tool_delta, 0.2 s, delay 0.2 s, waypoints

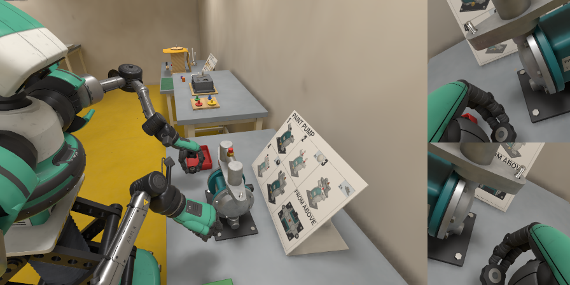R -35 518 374, 1 99 12, 100 -1 -6, 25, tips 14 24 124, 24 65 125, 6 63 125, -9 40 59, -21 40 53. L -86 524 640, 6 99 -12, -92 1 -38, 25, tips 15 -24 124, 23 -64 126, 6 -65 126, -9 -40 58, -21 -41 53. Base. Camera 1386, -1 54 84, 100 2 0

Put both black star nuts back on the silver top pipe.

R512517393507501449486t502520495i499490497m500491497r500501498l500501499 L511483395506500454486t502478494i498511497m499511496r500500499l500499497 B500500500
